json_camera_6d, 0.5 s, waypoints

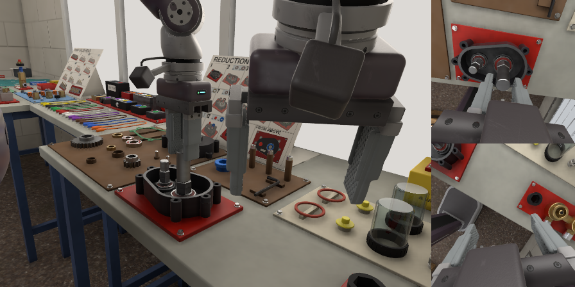R 72 33 273, 0 82 57, 99 6 -9, 94. L -58 11 540, -3 95 30, 67 24 -70, 35. Base. Camera 1168, 3 -95 -30
{"right": {"position": [0.072, 0.033, 0.273], "rotation": [0.105, -0.568, 0.816, 0.994, 0.057, -0.088], "gripper": 0.094}, "left": {"position": [-0.058, 0.011, 0.540], "rotation": [0.741, -0.179, 0.647, 0.671, 0.240, -0.702], "gripper": 0.035}, "base": [0.000, 0.000, 0.000]}

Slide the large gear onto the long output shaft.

{"right": {"position": [0.072, 0.032, 0.273], "rotation": [0.105, -0.568, 0.816, 0.994, 0.057, -0.089], "gripper": 0.094}, "left": {"position": [-0.097, -0.054, 0.567], "rotation": [0.751, -0.175, 0.637, 0.659, 0.240, -0.712], "gripper": 0.056}, "base": [0.000, 0.000, 0.000]}
